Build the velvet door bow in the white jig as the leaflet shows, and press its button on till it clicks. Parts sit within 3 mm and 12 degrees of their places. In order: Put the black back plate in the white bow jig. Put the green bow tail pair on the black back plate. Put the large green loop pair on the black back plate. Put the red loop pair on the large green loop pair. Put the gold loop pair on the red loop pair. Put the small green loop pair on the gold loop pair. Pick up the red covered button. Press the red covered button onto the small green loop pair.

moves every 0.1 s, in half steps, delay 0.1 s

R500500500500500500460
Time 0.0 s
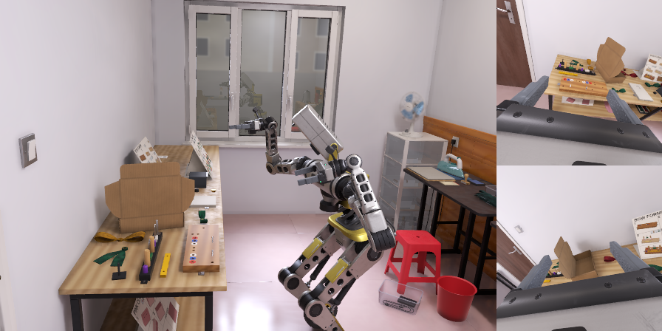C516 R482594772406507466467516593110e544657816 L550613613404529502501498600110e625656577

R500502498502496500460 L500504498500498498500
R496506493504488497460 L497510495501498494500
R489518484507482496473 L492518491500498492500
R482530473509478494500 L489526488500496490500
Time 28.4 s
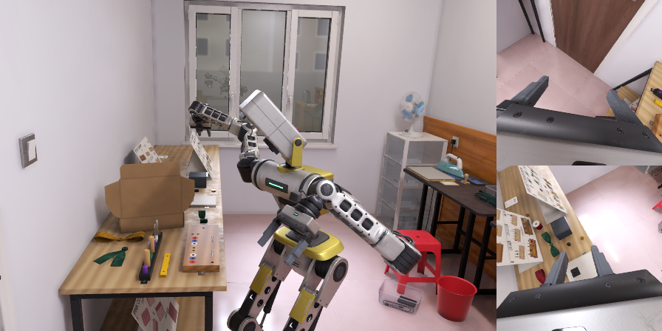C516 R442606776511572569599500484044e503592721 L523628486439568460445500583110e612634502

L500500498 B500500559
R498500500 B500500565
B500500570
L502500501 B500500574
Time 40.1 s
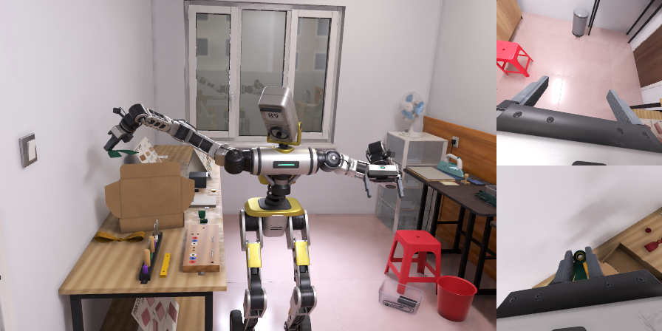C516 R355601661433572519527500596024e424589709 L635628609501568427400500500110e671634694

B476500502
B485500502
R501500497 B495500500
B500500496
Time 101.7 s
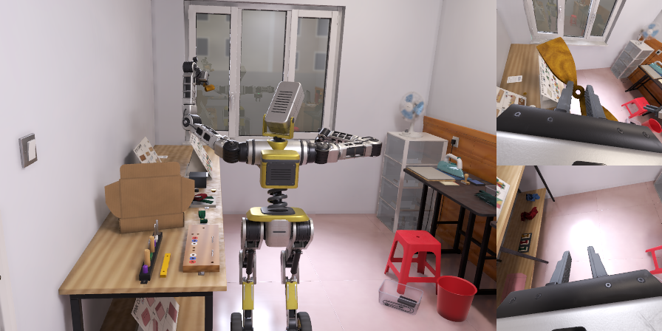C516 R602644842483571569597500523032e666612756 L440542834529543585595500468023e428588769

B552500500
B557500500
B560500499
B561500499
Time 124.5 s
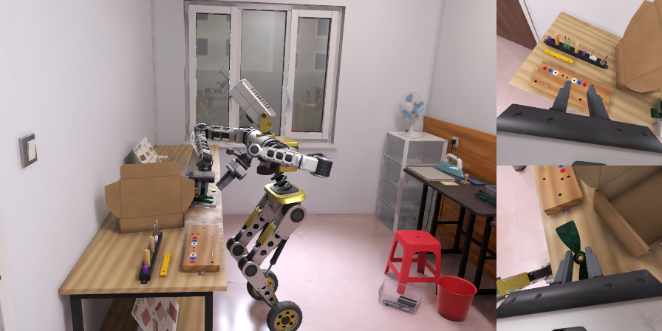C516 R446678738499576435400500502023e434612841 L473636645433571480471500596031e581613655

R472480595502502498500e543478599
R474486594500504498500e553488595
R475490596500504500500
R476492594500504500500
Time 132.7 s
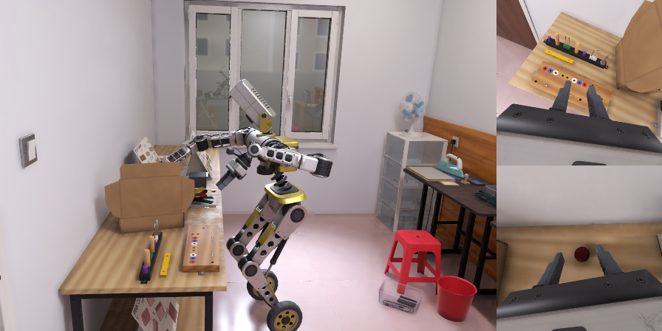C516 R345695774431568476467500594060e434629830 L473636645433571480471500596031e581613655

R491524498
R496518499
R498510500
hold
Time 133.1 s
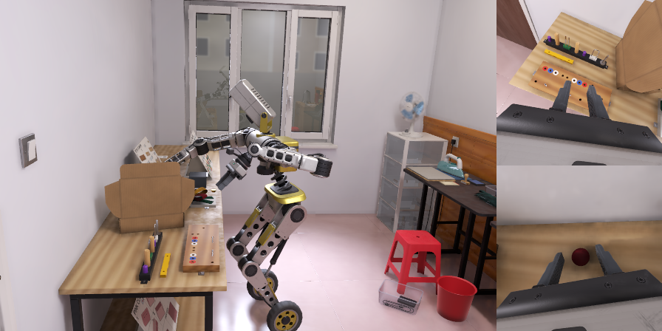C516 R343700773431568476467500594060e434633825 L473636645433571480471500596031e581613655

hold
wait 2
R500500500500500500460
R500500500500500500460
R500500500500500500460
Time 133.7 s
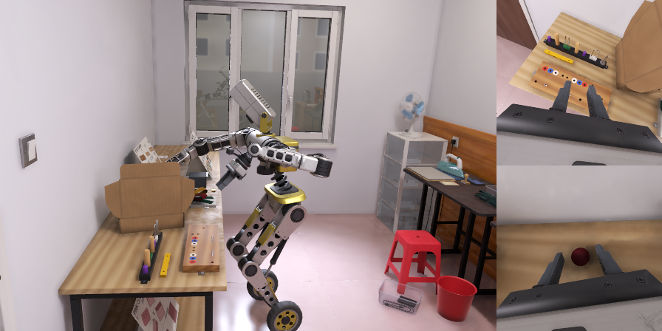C516 R343701773431568476467500594058e434634825 L473636645433571480471500596031e581613655

R500500500500500500468
hold
hold
R500486500
R500464500
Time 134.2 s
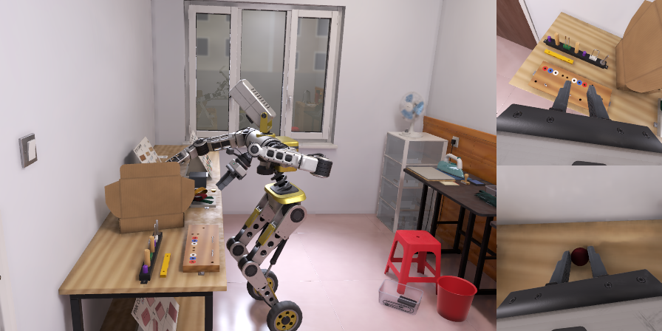C516 R343701773431568476467500594032e434634825 L473636645433571480471500596031e581613655

R507442503500496500500
R521426503500484498500e496446556
R543424511502474498500e503436577
R570432519502470498500
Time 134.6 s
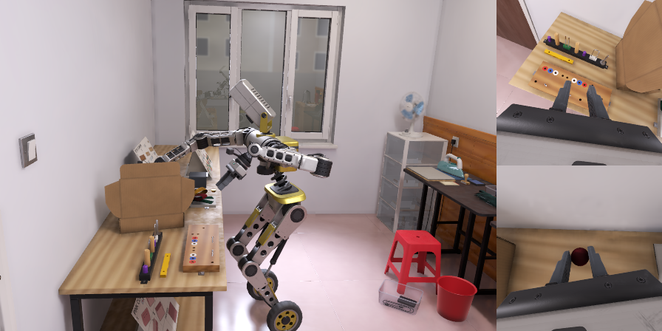C516 R346686774433568470459500591032e433626833 L473636645433571480471500596031e581613655

R587444523500468498500
R596454523500468498500
R600466524500470498500
R604474525500472498500
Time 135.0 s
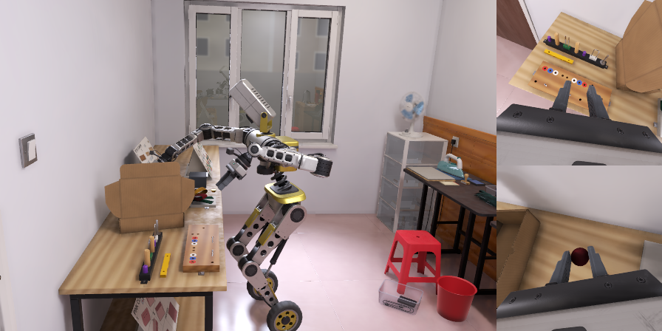C516 R365674779442569456440500580032e439616854 L473636645433571480471500596031e581612655

R606482525500472500500e550482575
R608488524500474500500
R610492524502476498500
R610494524502476498500
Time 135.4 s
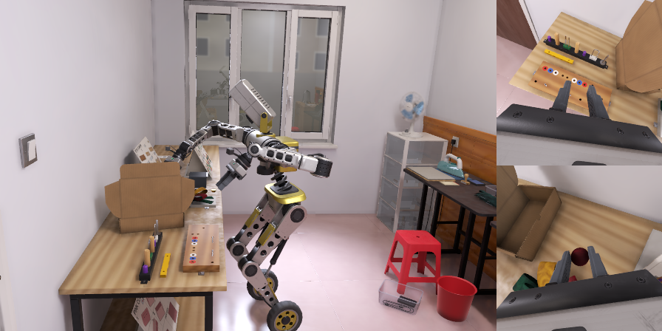C516 R388670785451568446425500567032e450613872 L473636645433571480471500596031e581613655

R606498523500476498500
R601504522500478498500
R595508519500480500500
R584512516500484500500
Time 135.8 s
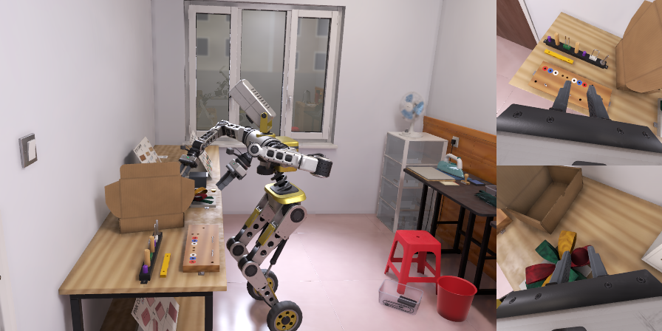C516 R411670790461569439415500553032e464615884 L473636645433571480471500596031e581613655

R571516513500486498500
R558518511500488498500
R543522509500490500500
R526526504500492500500
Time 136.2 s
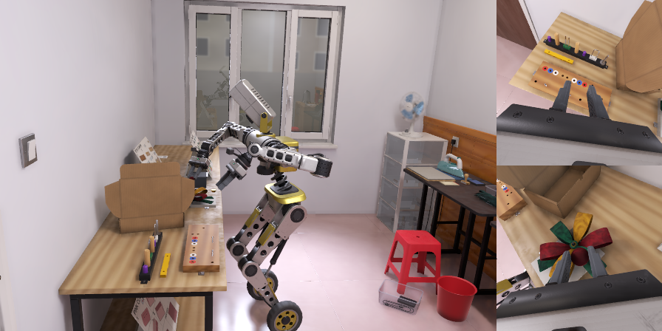C516 R426673793467568435411500545032e474617891 L473636645433571480471500596031e581613655

R513522501500494500500
R504510501
hold
hold
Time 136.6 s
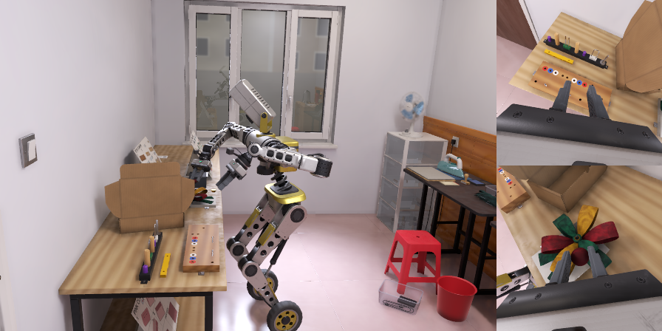C516 R428676793469568434409500542032e476618891 L473636645433571480471500596031e581613655

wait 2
R491504479
R485508460e444492472
R480512449e437492465
R480512449498500500500e440496461
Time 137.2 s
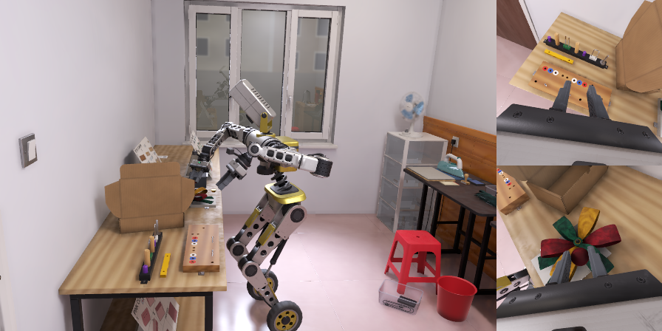C516 R427677789470569434409500542032e470617888 L473636645433571480471500596031e581612655

R484514457
R488514464
R492516475
R495516487
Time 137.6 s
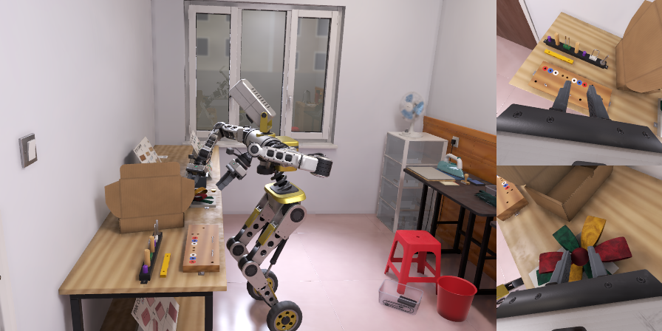C516 R423681779470568433409500542032e458617880 L473636645433571480471500596031e581612655

R497510495
hold
hold
hold
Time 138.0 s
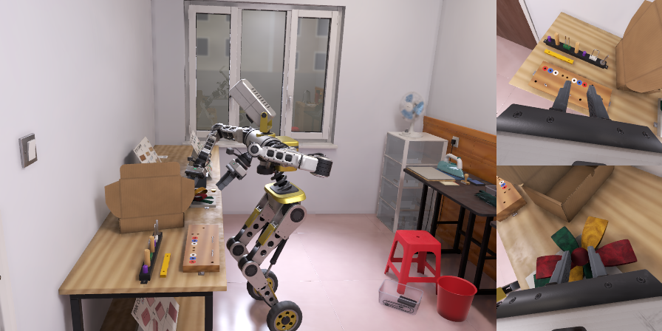C516 R422683777470568433409500542032e456619878 L473636645433571480471500596031e581612655

R500502502
R500504502
R500506500
R500510500
R500512500
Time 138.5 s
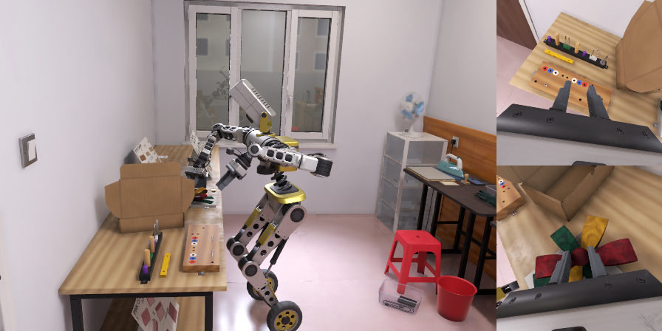C516 R422684777470568433409500542032e456619878 L473636645433571480471500596031e581612655

R500510500
R500510500
hold
R500504500
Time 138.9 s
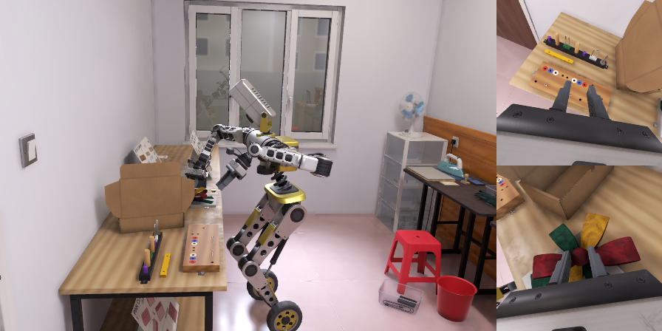C516 R422686777469568433409500542032e456620878 L473636645433571480471500596031e581612655

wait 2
R500508500
R500514500
R500518502
R500520502
hold
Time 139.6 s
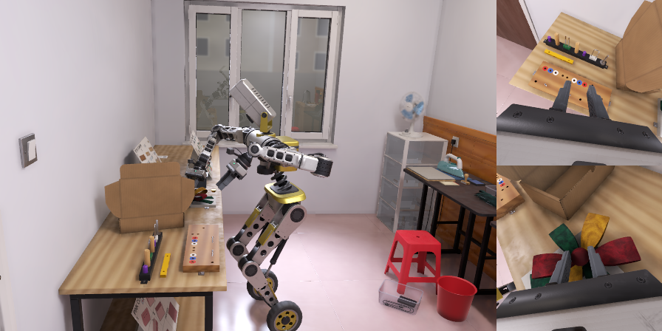C516 R422686777469567433409500541032e456621878 L473636645433571480471500596031e581612655

hold
R500512502
R500506502
hold
hold
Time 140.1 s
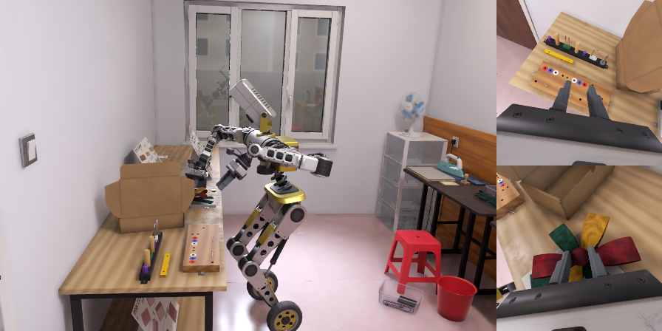C516 R422686777469567433409500541032e456621878 L473636645433571480471500596031e581612655

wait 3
R500502502
R500498502
hold
hold
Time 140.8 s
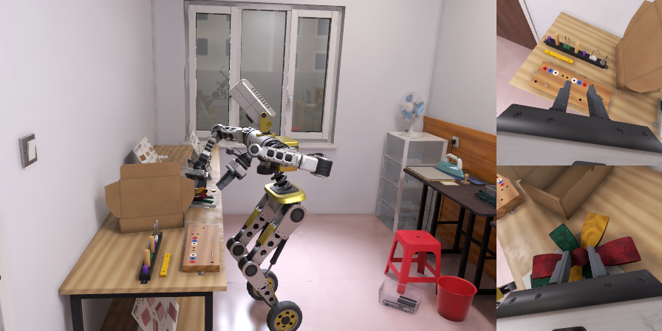C516 R422686777470568433409500542032e456621878 L473636645433571480471500596031e581612655

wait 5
R500498500
R500496500
hold
hold
hold
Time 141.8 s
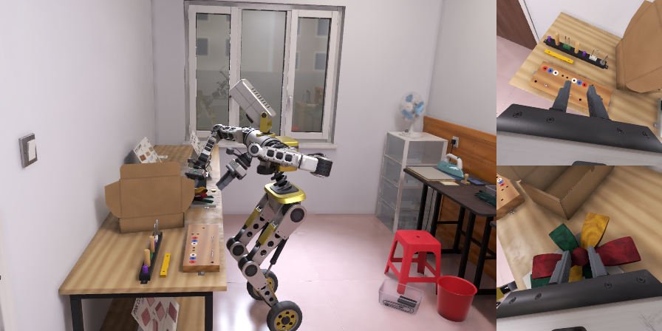C516 R422685777470568433409500542032e456620878 L473636645433571480471500596031e581612655

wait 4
R500504500
R500506500
R500504500
hold
hold
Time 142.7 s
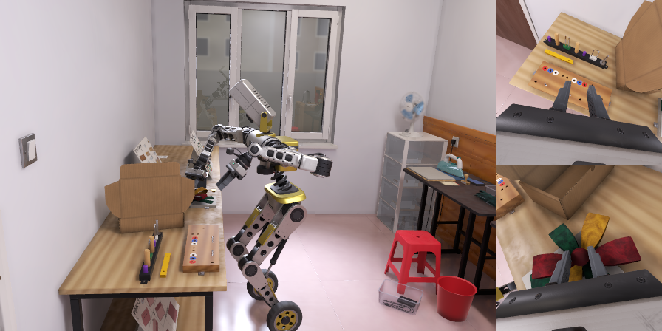C516 R422686777469568433409500542032e456621878 L473636645433571480471500596031e581612655

hold
R500502500500500500510
R500502500500500500508
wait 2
R500496500
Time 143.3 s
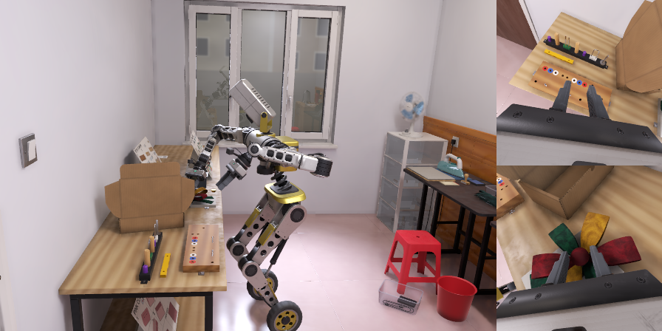C516 R422686777469568433409500542040e456621878 L473636645433571480471500596031e581612655

R500478500
R500456502e506474507
R504436507
R507424515502502500500
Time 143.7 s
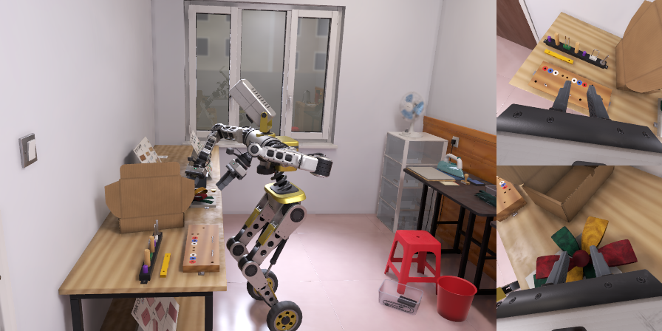C516 R422681777469568433409500542040e457618879 L473636645433571480471500596031e581612655

R516422523
R518424527
R516432527
R513440528
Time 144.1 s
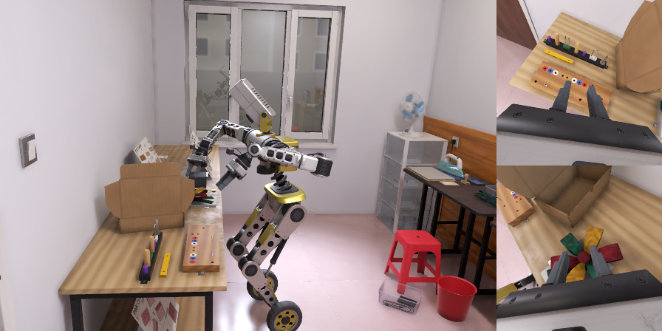C516 R425664782469568434410500543040e465613886 L473636645433571480471500596031e581612655

R510448524
R506456519
R503466514500498500500
R500474508
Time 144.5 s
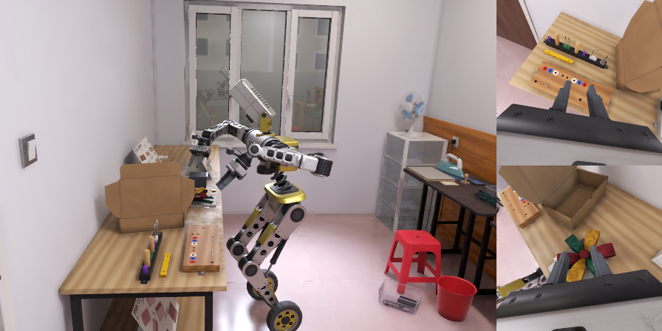C516 R427652788469568434410500543040e473614890 L473636645433571480471500596031e581612655

R499486504
hold
hold
hold
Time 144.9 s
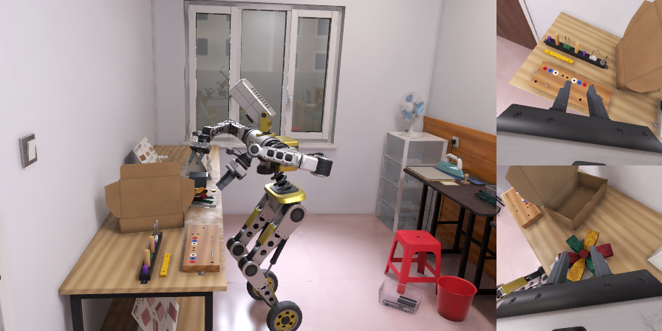C516 R427649789469568434409500542040e474614891 L473636645433571480471500596031e581612655

hold
hold
hold
hold
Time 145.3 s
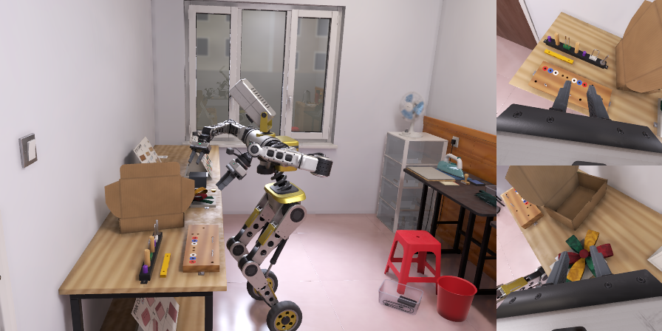C516 R427649789469568434409500542040e474614891 L473636645433571480471500596031e581612655

hold
hold
hold
hold
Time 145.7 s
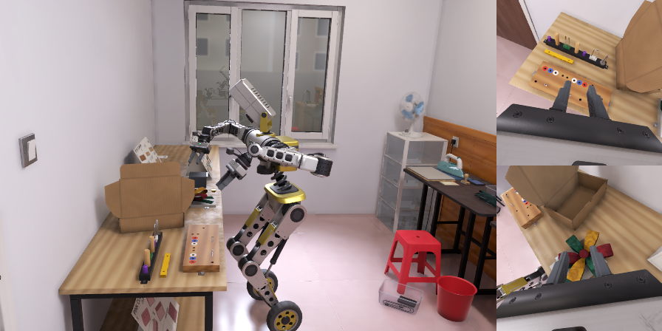C516 R427649789469568434409500542040e474614891 L473636645433571480471500596031e581612655

done
